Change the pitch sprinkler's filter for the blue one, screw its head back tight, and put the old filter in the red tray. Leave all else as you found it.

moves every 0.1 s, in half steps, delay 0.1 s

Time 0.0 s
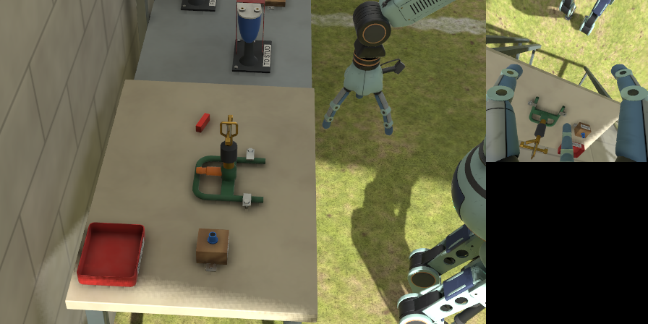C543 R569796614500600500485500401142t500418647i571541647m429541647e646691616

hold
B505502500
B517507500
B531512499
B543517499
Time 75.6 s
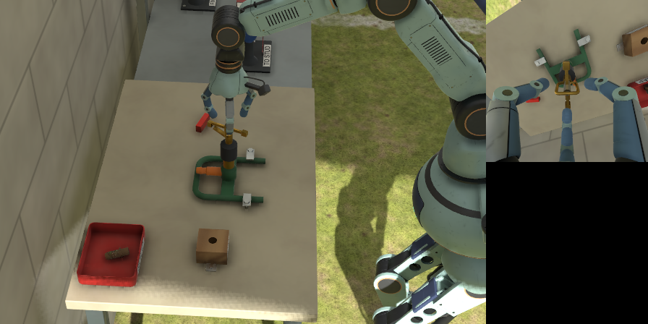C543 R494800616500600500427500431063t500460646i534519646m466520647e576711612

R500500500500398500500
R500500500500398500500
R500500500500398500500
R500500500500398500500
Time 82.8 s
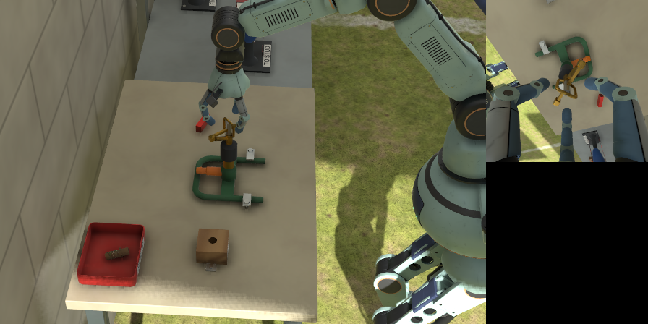C543 R493801616500600500434500575063t500460647i535520647m466520647e576711612

R500500500500396500500
R500500500500398500500
R500500500500398500500
R500500500500400500500
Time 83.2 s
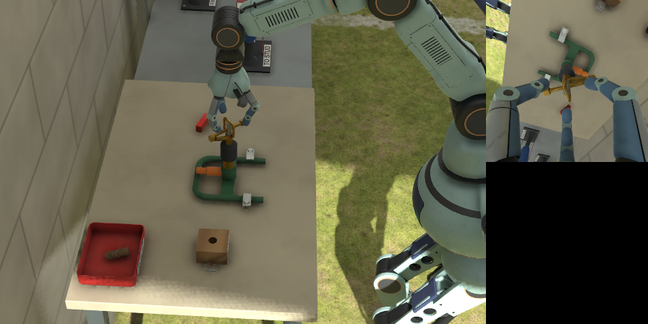C543 R494801616500600500400500507063t500460647i535520647m466520647e576711612

R500500500500398500500
R500500500500398500500
R500500500500398500500
R500500500500398500500
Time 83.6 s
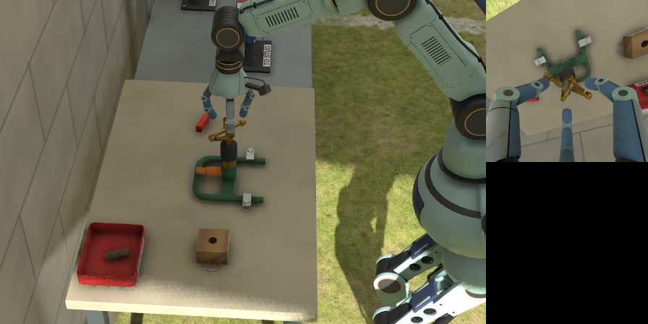C543 R493801616500600500430500429063t500460647i535520647m466520647e576711612

R500500500500398500500
R500500500500398500500
R500500500500398500500
R500500500500396500500
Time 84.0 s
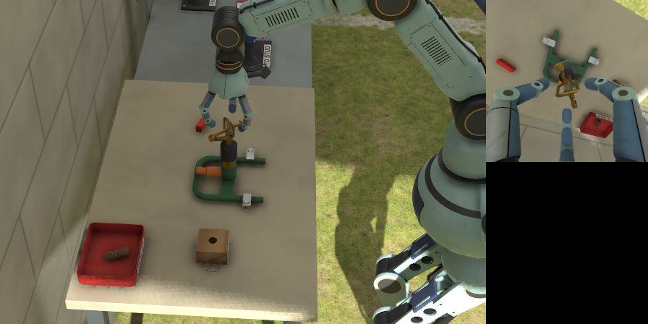C543 R493801616500600500499500400063t500460647i535520647m466520647e576711612

R500504500500402500500
R500524500500426500500
R500548500500452500500i499500500m501500500
R500572500500476500500t500504499i494497499m505497499
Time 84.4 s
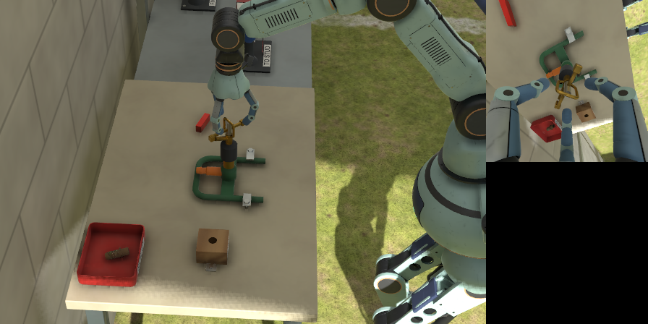C543 R493804616500600500558500419063t500460647i535520647m466520647e575713612

R500582500t500505500i496498500m504498500
R500574500t500505500i496497500m504498500
R500556500t500504500i497498500m504498500
R502530501t500504499i493496498m506496498
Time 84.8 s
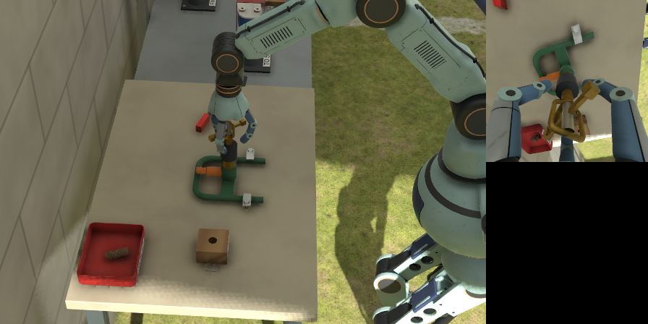C543 R493820616500600500563500423053t500466646i530517647m470517646e570717612

Rt500511497i485492495m514492495
R500500500t500503499i497498499m503498499
Rt500506499i493496498m507496498
Rt500513496i483491493m517490493
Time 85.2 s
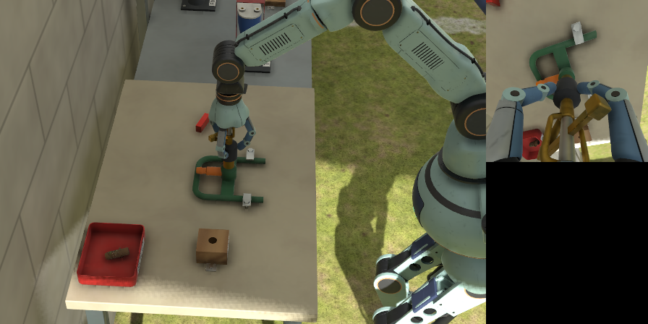C543 R494823616500600500563500423040t500472645i524513645m476514645e569718612

R500500500500508500500t500520491i473485485m526485485
R500500500500544500500
R500500500500584500500m525486486
R500500500500602500500t500518492
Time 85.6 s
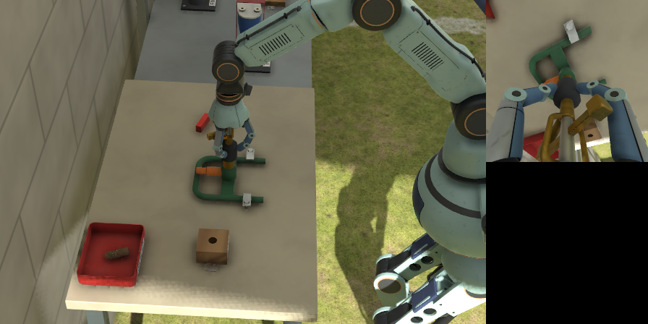C543 R494823616500600500544500410035t500474644i522512644m478513644e569718612

R500498500500606500500
R500498500500606500500
R499500502500606500500
R499500502500606500500
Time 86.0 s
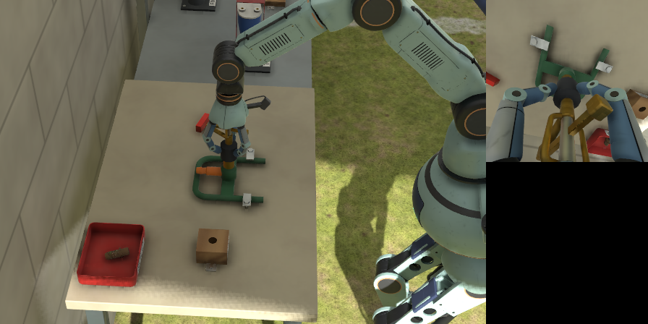C543 R494823616500600500467500406035t500475644i522512644m478513644e569718612

R500498500500608500500
R500500500500608500500
R499500502500608500500
R499500502500608500500
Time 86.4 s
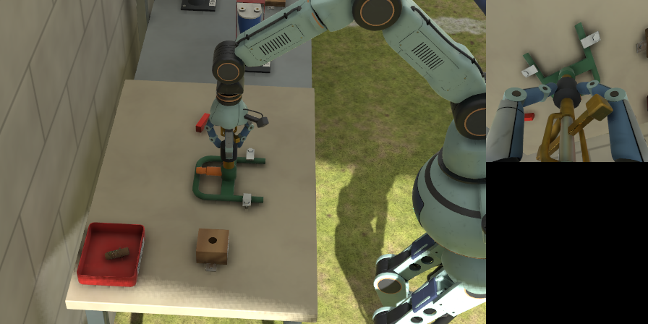C543 R494823616500600500405500468035t500474644i522512645m478513644e569718612

R499500502500606500500
R500500500500606500500
R500500500501606498500i474488486
R500500500501608498500
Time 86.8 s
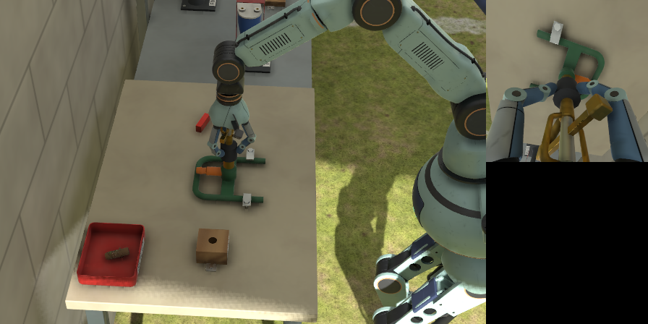C543 R493823616500600500411500545035t500474645i522512644m478513644e569718612

R499500502500608500500
R499498502500608500500
R500498500500606500500
R500500500500606500500
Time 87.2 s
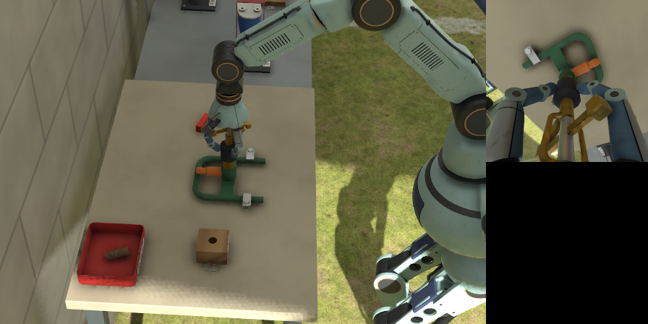C543 R493823616500600500471500596035t500474645i522513644m478513644e569718612

R500500500500606500500
R500500500500608500500
R500500500501608498500
R500500500501606498500
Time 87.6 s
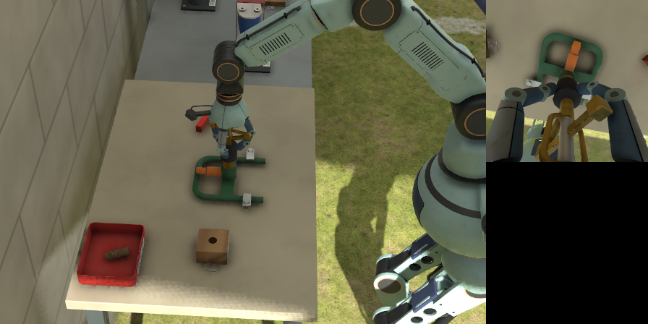C543 R493823616500600500549500587035t500474645i522513644m477513644e569718612

R500500500500606500500
R500500500500608500500
R500498500500600500500t500514494i480490490m520490490
R500496500500560500500t500505498i493496497m507497497
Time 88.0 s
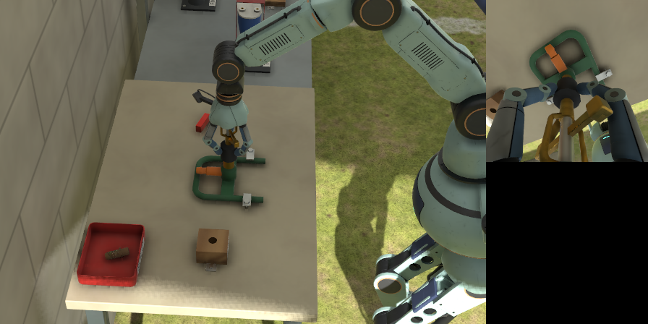C543 R493823616500600500596500528035t500474645i522513645m477513644e569718612

R500496500500524500500t500499500i501500500m499500500
R500496500t500497500i502501500m498501500
Rt500495500i504502500m496502500
Rt500489501i510506501m491505501
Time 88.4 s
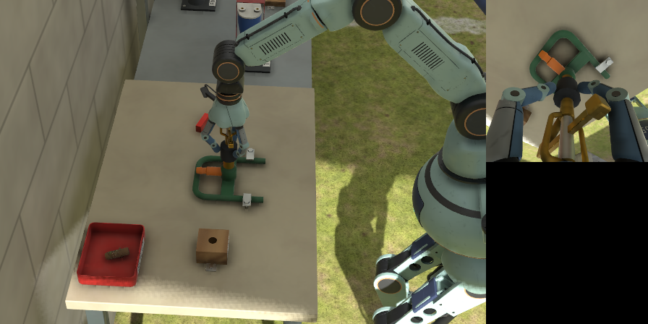C543 R493823616500600500598500518041t500472645i524514645m475514645e570717612

Ri510506501m491505501
Rt500493501i507504501
R500498500m497502501
R500484500500508500500
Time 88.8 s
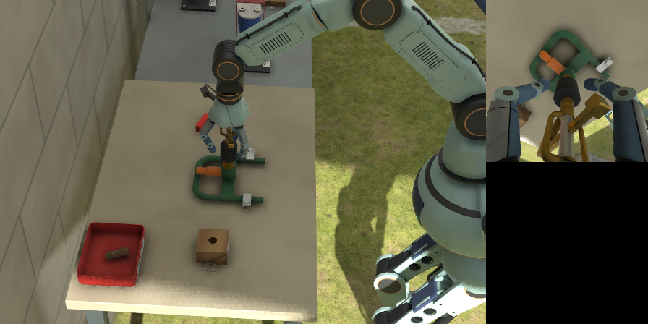C543 R493823616500600500598500518062t500461646i534519646m466519646e570717612

R500464500500516500500
R500436500500512500500
R500416500500502500500
R500420500501484498500
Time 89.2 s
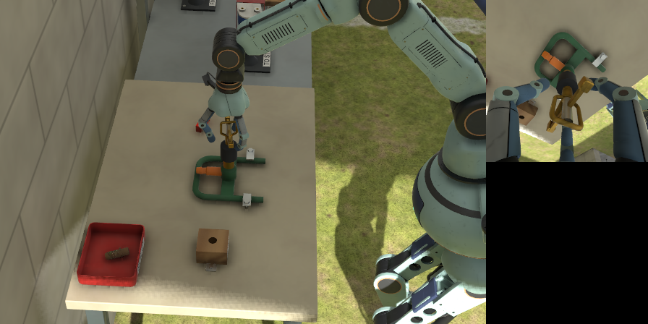C543 R493812616499600500599501510063t500461646i534519646m465520647e572715612

R500436500501466498500
R500466500500436500500
R500490500500412500500
R500500500500400500500
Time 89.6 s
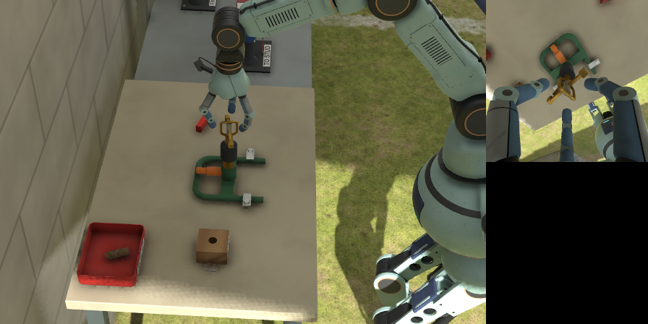C543 R494801616500600500585500552063t500461646i534519646m465520647e576711612

R498502499500396500500
R500500500500396500500
R500500500500398500500
R500500500498398499500
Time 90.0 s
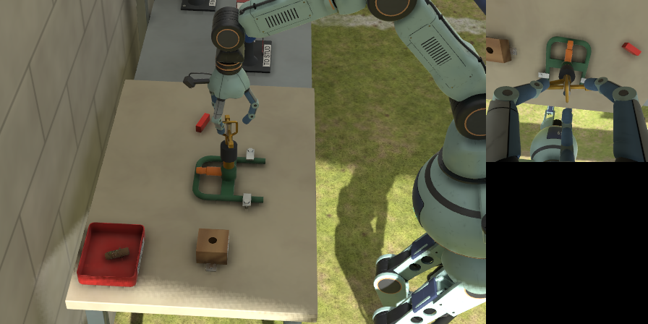C543 R493801616500600500534500594063t500461646i534519646m465520647e576711612

R500502500498398499500
R499500502499396502500
R500500500499398502500
R500500500500398500500
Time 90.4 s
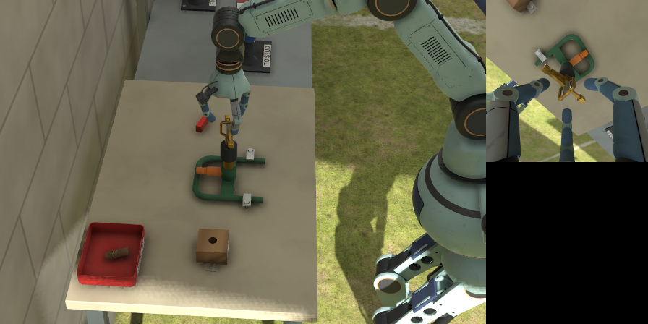C543 R493801616500600500451500587063t500461646i534519646m465520647e576711612

R500500500500396500500
R500500500500398500500
R500500500500398500500
R500500500500398500500
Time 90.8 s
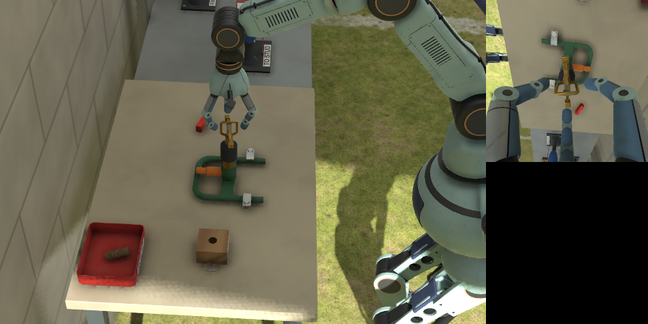C543 R493801616500600500404500527063t500461646i534519646m465520647e576711612

R500500500500398500500
R500500500500398500500
R500500500500396500500
R500500500500398500500
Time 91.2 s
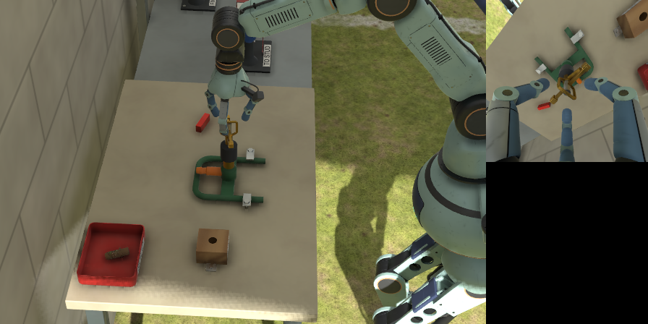C543 R493801616500600500412500452063t500461646i534519646m465520647e576711612

R500500500500398500500
R500500500500400500500
R500500500500398500500
R500500500500396500500
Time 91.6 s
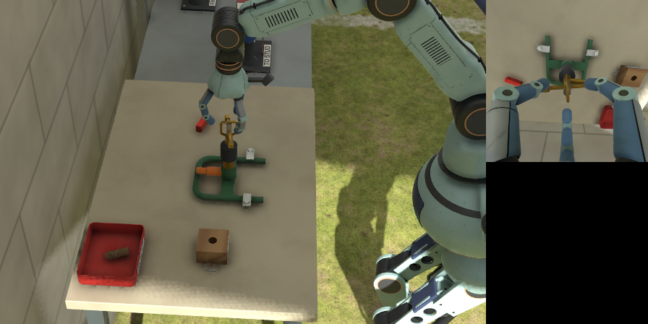C543 R494801616500600500470500405063t500461646i534519646m465520647e576711612

R500500500499398502500
R500500500499400502500
R500504500500402500500
R500524500500424500500
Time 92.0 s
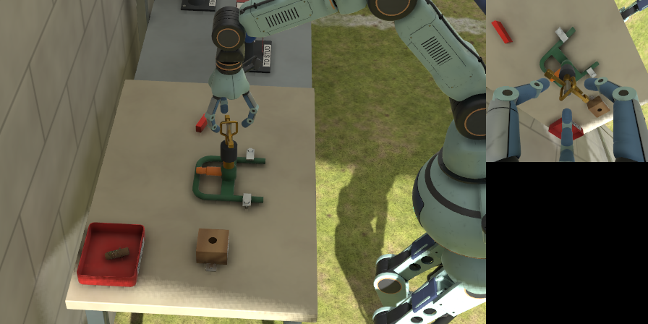C543 R494801616500600500543500410063t500461646i534519646m465520647e576711612

R500548500500452500500
R500570500500478500500t500504500i495497500m506496499
R500584500500492500500i497498500m504498500
R502576501t500504500i496498500m504498500
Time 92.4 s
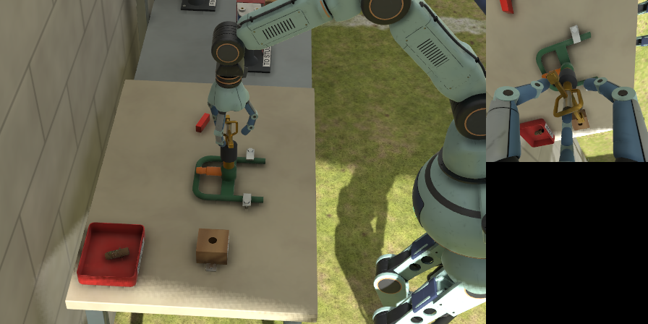C543 R493816616500600500563500422056t500464646i531518646m469518646e572715612

R500556500t500504500i497498500m503498500
R500528500t500502500i497498500m504498500
Rt500510498i487493496m514492496
Rt500503500i496498499m504498499
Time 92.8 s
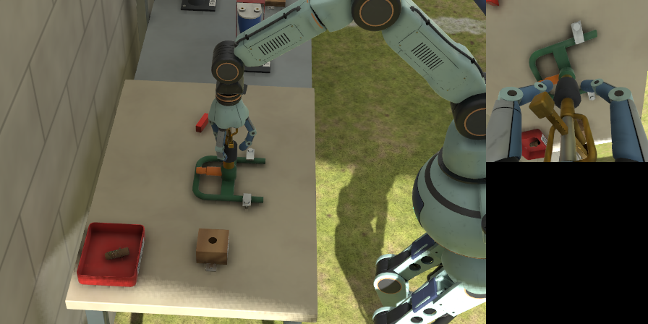C543 R493823616500600500563500422044t500469646i526515645m475514646e569718612

Rt500508498i490494497m510494497
Rt500513495i483490492m518490491
R500500500500508500500t500521490i474485485m527485484
R500500500500544500500t500519492m526485485
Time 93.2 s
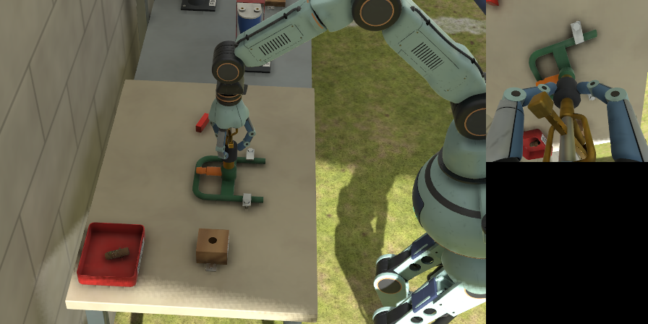C543 R494823616500600500561500421036t500474644i523512644m478513645e569718612

R499498502500584500500
R499498502500602500500t500518492i475487486
R500498500500606500500
R500498500500608500500
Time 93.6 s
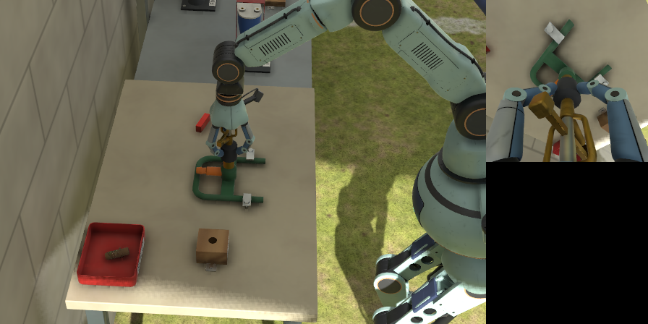C543 R493823616500600500506500400035t500474644i523512644m478513645e569718612

R500500500501608498500
R500498500501608498500
R500498500500608500500
R500498500500606500500
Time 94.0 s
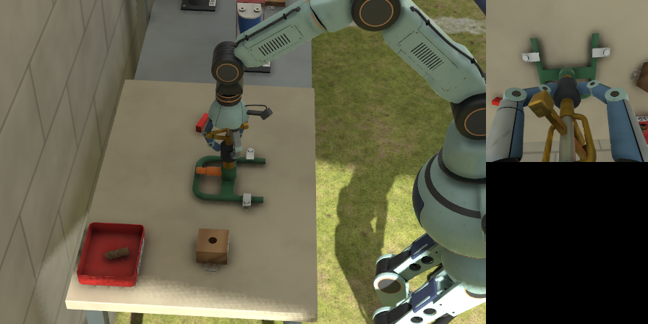C543 R493823616500600500425500434035t500474644i523512644m478513645e569718612

R500498500500608500500
R500500500500608500500
R500500500500606500500
R500498500500606500500
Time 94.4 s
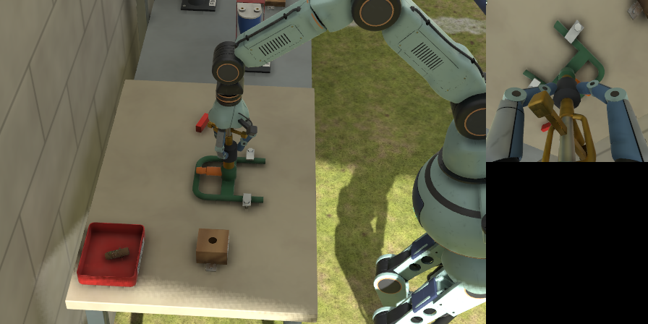C543 R493824616500600500400500498035t500474644i522512644m478513645e569718612

R500498500500606500500
R500500500500606500500
R500498500500608500500
R500498500500608500500
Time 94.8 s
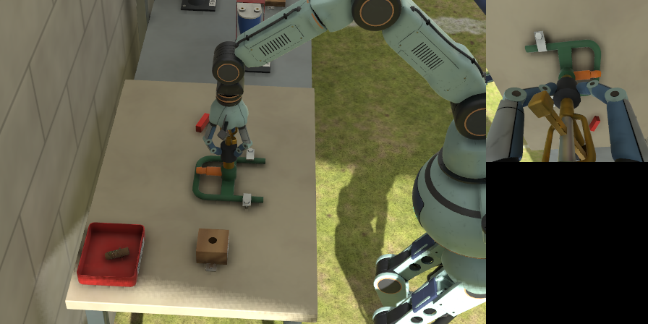C543 R493824616500600500429500570035t500474644i522512644m478513645e569718612

R500500500500608500500
R500498500500604500500
R500498500501606498500
R500500500501606498500
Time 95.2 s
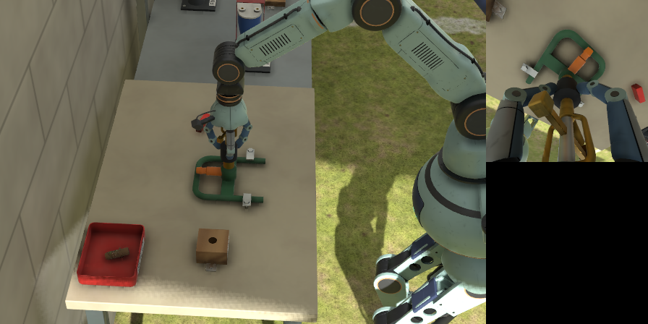C543 R494824616500600500510500599035t500474644i522512644m478513645e569718612

R500498500500608500500i474488486
R500498500500606500500
R500500500500606500500
R500498500500606500500
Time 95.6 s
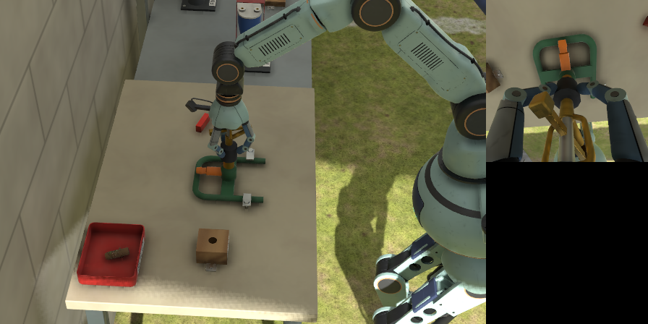C543 R493824616500600500572500569035t500474644i522513644m478513645e569718612

R500498500500600500500t500513494i481490490m520489490
R500496500500562500500t500505498i493496497m507496497
R500496500500524500500t500499500i501500500m499500500
R500496500t500497500i502502500m498501500
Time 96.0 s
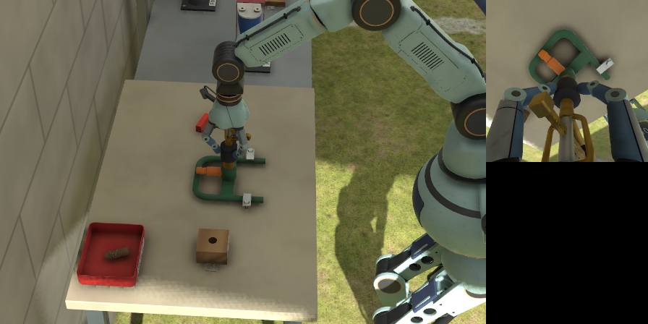C543 R493824616500600500598500518038t500473645i523513645m476513645e569718612

Rt500496500i504502500m496502500
R500498500t500489501i510506501m490506501
hold
Rt500493501i507504501
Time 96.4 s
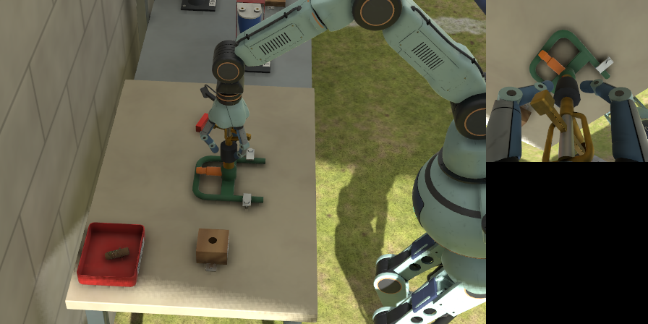C543 R493823616500600500598500518057t500463646i531518645m468518646e569718612

R500498500t500497501i503502501
R500484500500508500500
R500464500500516500500
R500436500500514500500
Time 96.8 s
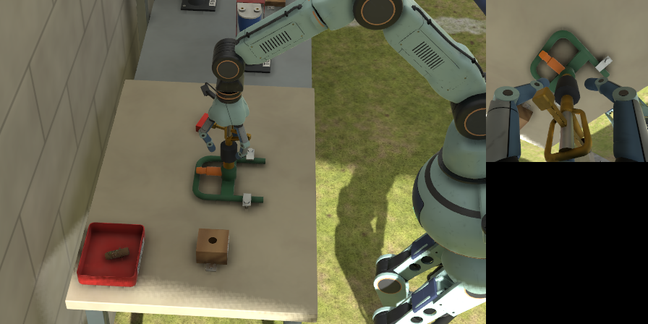C543 R493819616500600500599500512063t500460647i534520646m466520646e571716612

R500416500500502500500
R500420500500484500500
R500438500500466500500
R500466500501438498500
